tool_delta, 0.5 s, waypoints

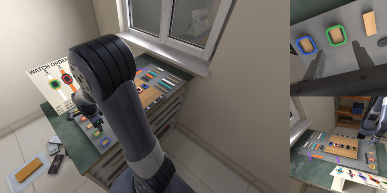R -251 601 354, 0 100 0, -69 0 73, 52. Base. Head -43 46. Camera 1530, 0 72 69, 100 0 0

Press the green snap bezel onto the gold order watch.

R514497502500500496500 B500500500
